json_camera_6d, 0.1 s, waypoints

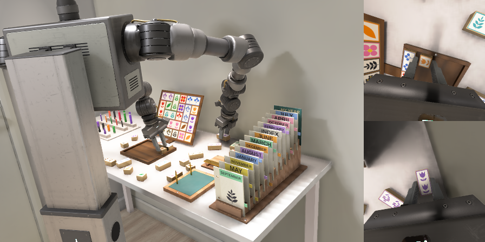R 205 65 1593, -5 74 67, 74 -42 52, 31. L -96 118 1527, 30 87 39, -64 49 -60, 34. Base. Camera 1452, -11 -94 -33
{"right": {"position": [0.205, 0.065, 1.593], "rotation": [-0.666, -0.523, 0.531, 0.744, -0.416, 0.522], "gripper": 0.031}, "left": {"position": [-0.096, 0.118, 1.527], "rotation": [0.709, 0.066, -0.702, -0.637, 0.489, -0.596], "gripper": 0.034}, "base": [0.000, 0.000, 0.000]}

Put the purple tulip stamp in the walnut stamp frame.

{"right": {"position": [0.183, 0.043, 1.569], "rotation": [-0.597, -0.546, 0.588, 0.802, -0.385, 0.457], "gripper": 0.022}, "left": {"position": [-0.090, 0.112, 1.532], "rotation": [0.709, 0.067, -0.702, -0.639, 0.483, -0.599], "gripper": 0.034}, "base": [-0.001, 0.000, 0.000]}
